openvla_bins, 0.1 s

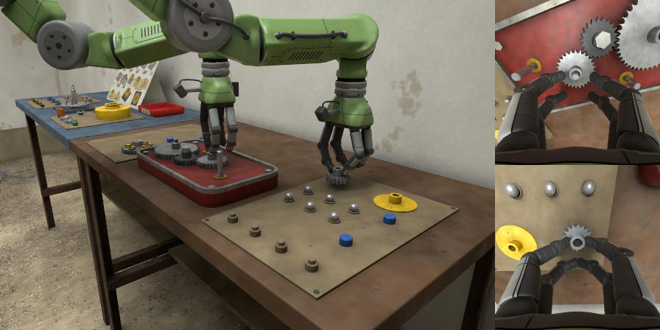R 203 4 774, 1 95 33, -63 -25 74, 15, tips 18 -15 146, 18 16 146, -18 5 142, -18 -5 142. L -65 -48 830, 1 95 33, -35 -30 89, 35, tips 18 26 147, 18 -26 147, -18 -25 146, -18 25 146. Base. Camera 1082, -1 -95 -32

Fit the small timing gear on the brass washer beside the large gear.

116 117 132 128 126 127 0 128 128 128 128 128 128 128 128 128 128 128 128 116 118 136 128 130 128 46 128 127 128 128 128 128 128 128 128 128 128 128 128 128 128
